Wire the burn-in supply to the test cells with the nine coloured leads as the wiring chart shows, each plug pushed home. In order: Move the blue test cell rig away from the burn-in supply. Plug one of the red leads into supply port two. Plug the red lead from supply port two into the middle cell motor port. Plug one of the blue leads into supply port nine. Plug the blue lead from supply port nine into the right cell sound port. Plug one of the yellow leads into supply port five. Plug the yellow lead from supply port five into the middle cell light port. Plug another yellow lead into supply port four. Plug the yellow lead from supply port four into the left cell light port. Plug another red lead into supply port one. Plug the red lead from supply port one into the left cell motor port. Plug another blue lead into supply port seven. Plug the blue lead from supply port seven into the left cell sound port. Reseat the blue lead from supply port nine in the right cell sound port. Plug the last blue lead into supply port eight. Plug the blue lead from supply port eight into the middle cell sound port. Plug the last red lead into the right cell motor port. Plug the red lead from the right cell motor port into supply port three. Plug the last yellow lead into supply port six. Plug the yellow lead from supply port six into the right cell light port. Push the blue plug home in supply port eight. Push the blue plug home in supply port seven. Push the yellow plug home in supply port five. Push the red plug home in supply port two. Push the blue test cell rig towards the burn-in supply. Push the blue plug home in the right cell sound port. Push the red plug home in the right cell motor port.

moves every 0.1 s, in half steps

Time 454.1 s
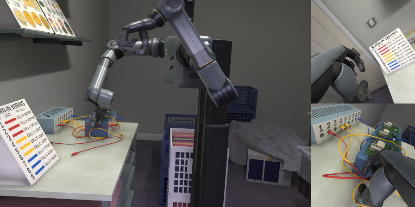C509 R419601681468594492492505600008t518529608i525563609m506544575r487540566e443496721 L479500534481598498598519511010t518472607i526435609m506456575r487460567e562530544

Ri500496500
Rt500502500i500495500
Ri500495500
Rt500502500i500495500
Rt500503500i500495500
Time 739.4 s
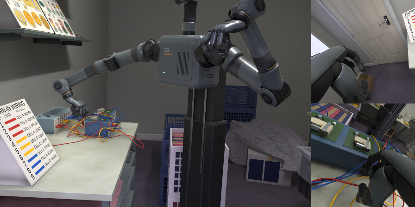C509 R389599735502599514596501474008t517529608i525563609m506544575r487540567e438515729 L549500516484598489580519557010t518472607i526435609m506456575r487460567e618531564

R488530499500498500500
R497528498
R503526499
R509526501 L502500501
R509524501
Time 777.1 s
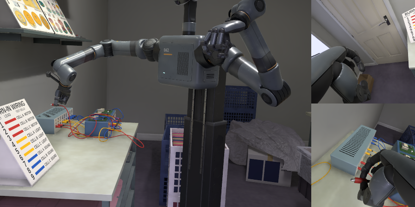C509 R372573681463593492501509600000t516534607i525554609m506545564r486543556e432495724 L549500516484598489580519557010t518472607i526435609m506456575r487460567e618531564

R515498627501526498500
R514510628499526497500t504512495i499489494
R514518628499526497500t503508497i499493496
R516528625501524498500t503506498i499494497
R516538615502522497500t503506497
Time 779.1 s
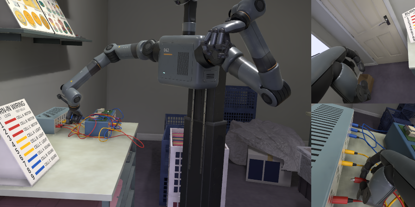C509 R376610727464593500534513593000t517534608i525554609m506545564r486543556e439501734 L549500516484598489580519557010t518472607i526435609m506456575r487460567e618531564

R473508501499512504500t503512494i499490493
R478502500t503511495i499490494
R490500500
hold
R500500500
hold
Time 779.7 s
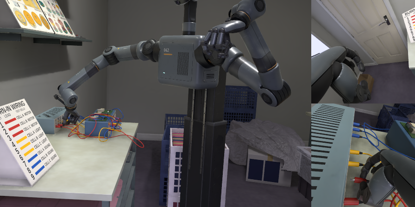C509 R372611728463593501537514592000t517534608i525554609m506545564r486543556e437505731 L549500516484598489580519557010t518472607i526435609m506456575r487460567e618531564

hold
R494502501
R488502499502500501500
R485502497
R483502496t502512494i499487492
Rt503515493i499486491
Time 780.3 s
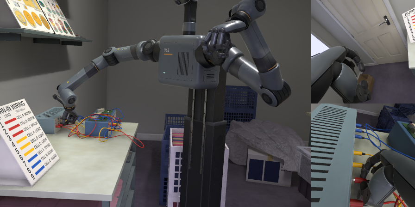C509 R370611728462593502537513592000t516534608i525554609m506545564r486543556e437506730 L549500516484598489580519557010t518472607i526435609m506456575r487460567e618531564

Rt504516491i499484489
Rt505518490i499482487
Rt505520489i499481486
R495502497t505521488i498480485
R493500495498500492500
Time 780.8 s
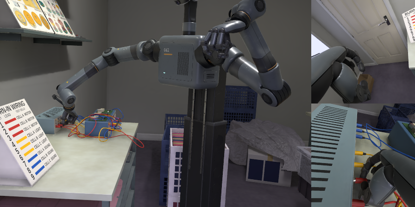C509 R369611728463593502538513592000t515536607i525554609m506545564r486543556e437507730 L549500516484598489580519557010t518472607i526435609m506456575r487460567e618531564

R492498494497500486500
R490496493498500489500
R487498491
R482500490500498500500
R478500490
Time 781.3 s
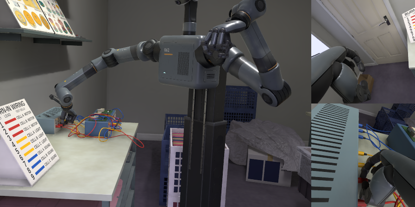C509 R368610728469595501539511592000t513537607i525555610m506545564r486543556e436508728 L550500516484598489580519557010t518472607i526435609m506456575r487460567e618531564

R480500491
hold
R490500493t509518490
R496502495t507514493i499484489
R498502496t502505498i499494497
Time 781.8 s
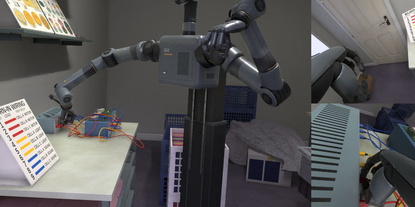C509 R368610728469595501538511592000t513537607i525555610m506545564r486543556e436508728 L549500516484598489580519557010t518472607i526435609m506456575r487460567e618531564

R497502498t499500500i500501500
Rt499499500i500501500
Rt500498500i500501500
Rt500497500i500502500
R497502498t501494500i500505499m500500502r500499502 L496500499
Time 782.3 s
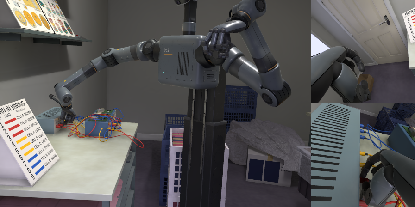C509 R368610728469595501538512592000t512536606i525557610m506545564r486543556e436508728 L550500516484598489580519557010t518472607i526435609m506456575r487460567e618531564

Rt503492501i500506499m500499505r500499505 L496500499
R498504499t505491501m500498507r500497507
Rt505492502i500505500m500499508r500498507
R500504500t505493502m500500506r500499505
R500494500t503494502r500500503
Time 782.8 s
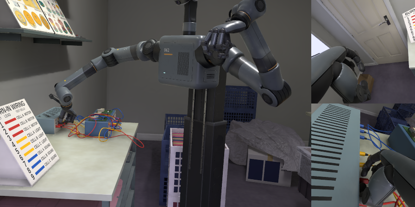C509 R368609727468595500538512592008t519528607i525561608m506544573r487540565e436508728 L549500516484598489580519557010t518472607i526435609m506456575r487460567e618531564

R503480499t502491501i501508501m500500502r500500502
R516474499t499496500
R533476498t498501500i500503501m500500501
R550478498t498505500i500498501 L504500501
R557480498i500497500
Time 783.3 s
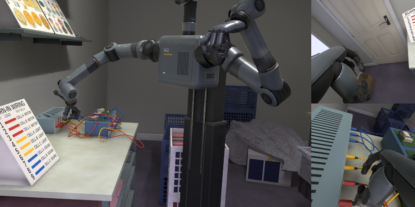C509 R376603727468595501538512592013t518526608i526567609m506544575r487540567e438500734 L549500516484598489580519557010t518472607i526435609m506456575r487460567e618531564

R552486499
R539490500 L500500500
R520494499
hold
hold
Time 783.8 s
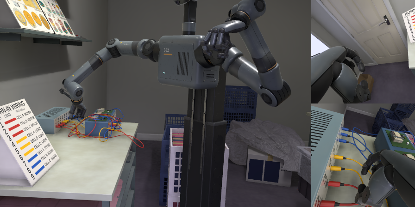C509 R383601727469595501538512592011t518528608i526565609m506544575r487540567e441494737 L549500516484598489580519557010t518472607i526435609m506456575r487460567e618531564

hold
R483504500500492500500
R466508501501486498500t500501499i500497499m500500499r500500499
R457510499499482497500t500499500i500499500m500500501r500501500
R454512500499482497500t500499499i500498499m500501500r500501500
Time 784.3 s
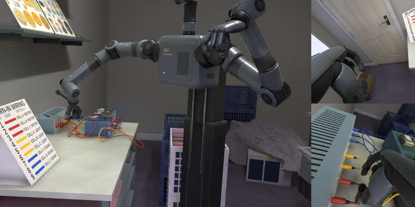C509 R376603727470596498528511595010t518528608i525564608m506544575r487541566e440497735 L549500516484598489580519557010t518472607i526435609m506456575r487460567e618531564

R458516501500484500500t500505498i499494498m500500498r500500498
R467518499500486500500t500501500i500499500m500500499r500499500
R483518500t500504499i500497499m500499498r500500499
R494520501t499498501i500504502m500500502r500500502
R497520501r500500501
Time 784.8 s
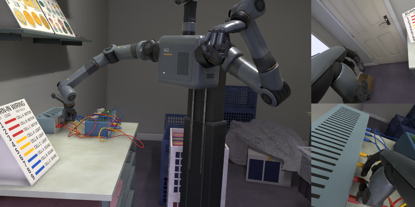C509 R369609727471596495521511597007t517530607i525562608m506544574r487540566e438503732 L549500516484598489580519557010t518472607i526435609m506456575r487460567e618531564

R498518499
R500510500
R502506501
hold
Rt500502500i500498500
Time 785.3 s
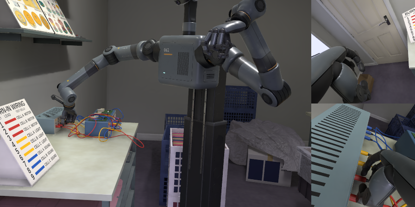C509 R369610727471595495521511597008t517529607i525563609m506544575r487540567e437505731 L549500516484598489580519557010t518472607i526435609m506456575r487460567e618531564

Rt500504500i499496500
Ri499495500
R500506500t500503500i500495500
Rt500503500i500495500
Ri500498500
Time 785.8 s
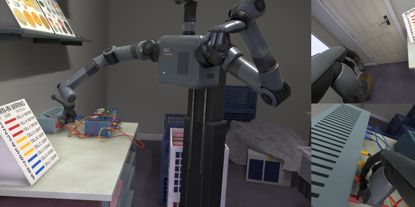C509 R369610727471596495521511597001t517533608i525557609m506544575r487540567e437505732 L549500516484598489580519557010t518472607i526435609m506456575r487460567e618531564

Rt501505497i500494496m500500498r500500499
Rt502513493i499488491m500500497r500500497
Rt503519489i499482487
Rt503517491i499483488m500500497r500500497
Rt503518492i498481488m500500497r500500497
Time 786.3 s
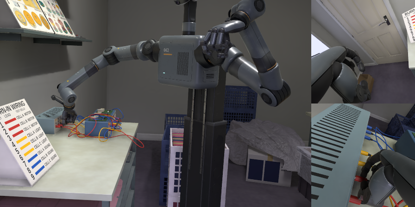C509 R369611727471596495521511597000t517536606i525556608m506544572r487540563e437505732 L549500516484598489580519557010t518472607i526435609m506456575r487460567e618531564

Rt504517491m500500497r500500497
Rm500500497r500500497
Ri498481486m500500497r500500497
hold
R497498493m500500497r500501497
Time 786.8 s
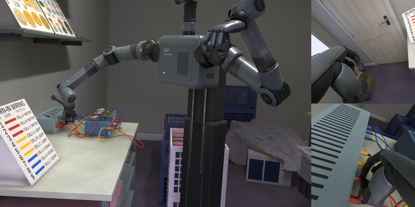C509 R369610728471596496521511597000t516536606i525556609m506544567r487540559e437505732 L549500516484598489580519557010t518472607i526435609m506456575r487460567e618531564

R496496492
R491496492
R490496490m500501498r500501499
R490496490
hold
R490498490
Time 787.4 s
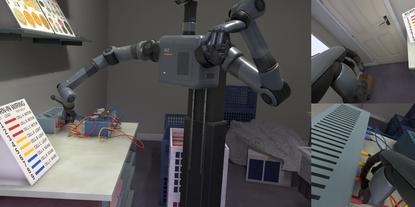C509 R369610727471596496522511597000t516536606i525556609m506545564r487542557e437505731 L549500516484598489580519557010t518472607i526435609m506456575r487460567e618531564

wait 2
R491498489
hold
R482496488
R476496489
R477496487
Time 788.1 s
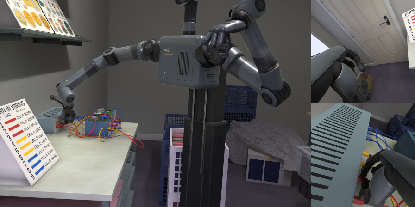C509 R368610727472596496522510597000t515537606i525556609m506545564r487542557e437506730 L550500516484598489580519557010t518472607i526435609m506456575r487460567e618531564

hold
R483496486
R486494485
hold
hold
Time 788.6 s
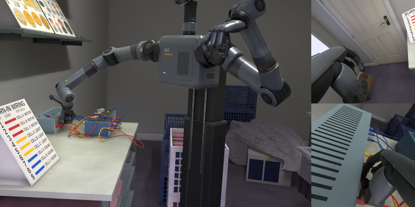C509 R367610727471596496522510597000t515537606i525556609m506545564r487542557e437506730 L549500516484598489580519557010t518472607i526435609m506456575r487460567e618531564

R486498488
R485502490t507515492i499480485m500500499r500501500
hold
hold
hold
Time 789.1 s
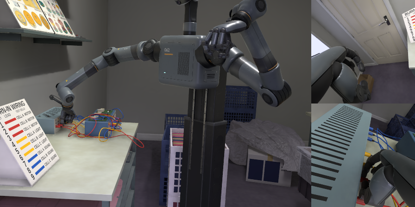C509 R367610727471596496522511597000t515537606i525556609m506545563r486543557e437507730 L550500516484598489580519557010t518472607i526435609m506456575r487460567e618531564

R486500488
R494500491
R502500494t505512495i499484489
R502500494t502504498i500494497
Rt499500500i500501500
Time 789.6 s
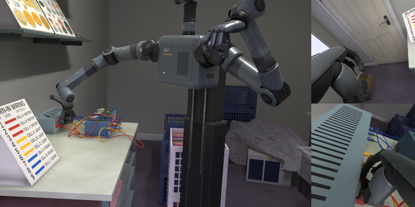C509 R367610727471596496521511597000t516536606i525557609m506545563r486543557e437505731 L549500516484598489580519557010t518472607i526435609m506456575r487460567e618531564

Rt499499500i500501500
R499500494t499498500i500501500 L498500499
R499502497t499497500i500501499
Rt499496500i500501499
Rt499496500i500502499 L498500499
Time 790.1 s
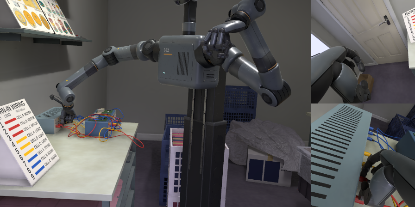C509 R367610727471596495521511597002t515534606i525560609m506545563r486543557e437505731 L549500516484598489580519557010t518472607i526435609m506456575r487460567e618531564

Rt500496500
Rt500496500
R500498500t500494500i500504500m500500501r500500501
R500486500t501491502i500507500m500499505r500499505
R507470500t502491502m500498507
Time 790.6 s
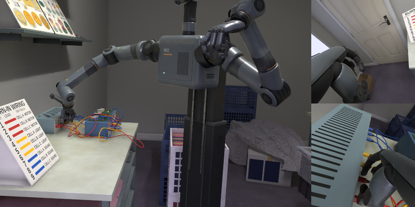C509 R368608727471596495521511597012t515526606i526565609m506544566r487542559e437504731 L549500516484598489580519557010t518472607i526435609m506456575r487460567e618531564

R530466499t502498502i500503500m500498507r500499505
R550470498t501502500i500499500m500500506r500499505 L504500501
R557476498t501504500m500501505
R549482499500500500500r500499504
R529492500
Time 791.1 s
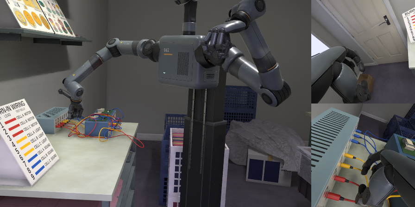C509 R380601727470595495521511597011t517527607i526565609m506544574r487541566e441493737 L549500516484598489580519557010t518472607i526435609m506456575r487460567e618531564

Rm500500501
hold
hold
R500474500
R500444500
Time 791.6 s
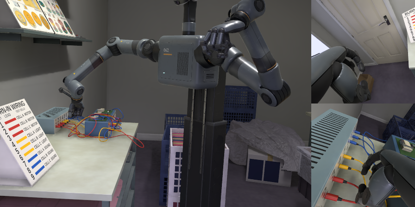C509 R380597727471596496521511597011t517528607i526565609m506544575r487540567e442491738 L549500516484598489580519557010t518472607i526435609m506456575r487460567e618531564

R498424496500498500500
R493416488502496501500
R483412472502490504500
R471412454504484505500
R460422439504478505500
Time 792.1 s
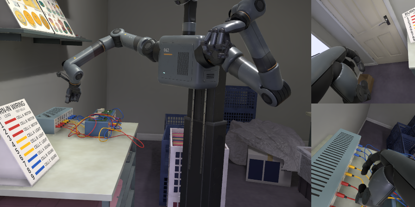C509 R376574719468595495511509599011t517528607i526565609m506544575r487540567e446479740 L549500516484598489580519557010t518472607i526435609m506456575r487460567e618531564

R447434425504472505500
R438456417503466502500
R432474412502464501500
R428484410501462503500
R427488412499460502500
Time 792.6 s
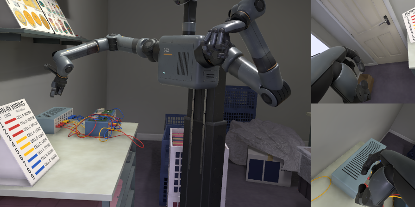C509 R358565695470594486477507597011t517528607i526565609m506544575r487540567e439485734 L549500516484598489580519557010t518472607i526435609m506456575r487460567e618531564

R431490414500462500500
R436490420500464500500
R449492436499472502500
R464494456499480502500
R483498479
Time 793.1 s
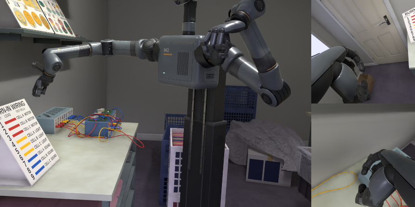C509 R344562677475594478453508588011t517528607i526565609m506544575r487540567e432494724 L549500516484598489580519557010t518472607i526435609m506456575r487460567e618531564

R495500494
R500500500501500503500
hold
hold
hold
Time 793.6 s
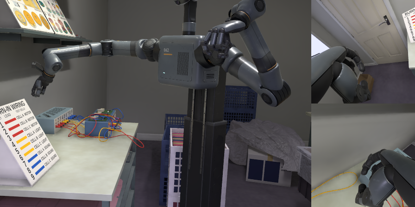C509 R344562677474594478452507588011t517528607i526565609m506544575r487540567e432494724 L549500516484598489580519557010t518472607i526435609m506456575r487460567e618531564

R502508501 L500506500
R502518501e500512500 L500518500e500518500
R500532500e500528500 L500532500e499532497
R498542499e500540500 L500542500e500542500
R498550499e500544500 L498550499e501548506
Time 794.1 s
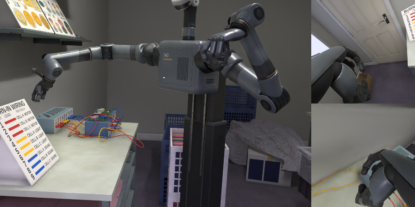C509 R344570677474594478452507588011t517528607i526565609m506544575r487540567e432500724 L549508516484598489580519557010t518472607i526435609m506456575r487460567e618537565

R500550500e500544500 L500550500e501548506
R501544503e500542500 L502544501e499544502
R499538502e502540501 L502540501e500540500
R500540500e500540500 L500540500e500540500
R501540498e500540500 L500540500e500540500
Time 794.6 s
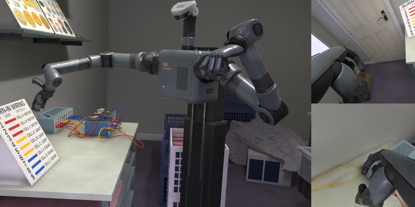C509 R344583678474594478453507588011t517528607i526565609m506544575r487540567e432511723 L549520516484598489580519557010t518472607i526435609m506456575r487460567e618549565

R501540498e502540501 L500540500e500540500
R500540500e502540501 L500540500e500540500
R500536500e500538500 L500538500e501538498
R500538500e500540500 L500540500e501540498
R500542500e502542501 L500542500e498542499
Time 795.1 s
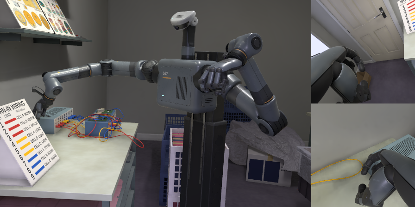C509 R344594677474594478453507588011t517528607i526565609m506544575r487540567e432522723 L549532516484598489580519557010t518472607i526435609m506456575r487460567e618560565

R500542500e502542501 L500540500e498540499
R500534500e501538503 L500532500e501534496
R500520500e502528504 L500520500e500524493
R500506500 Le499512494
hold
